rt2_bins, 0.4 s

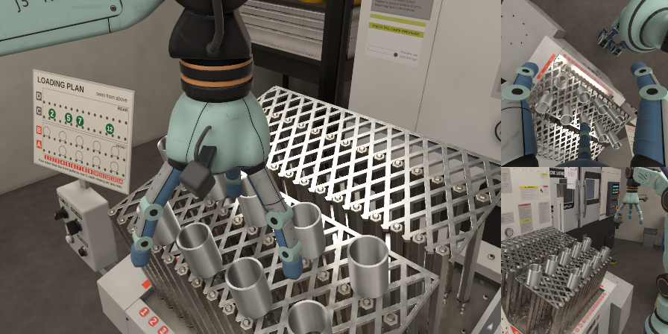R 221 -261 1337, 1 0 -100, 0 100 0, 142, tips 0 -82 147, 71 41 147, -71 41 147. Base. Camera -53 -494 1616, 70 51 -49, 59 -81 1

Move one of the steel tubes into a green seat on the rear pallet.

0 128 128 128 128 128 128 0 128 128 128 128 128 128 128 128 128 193 129 101
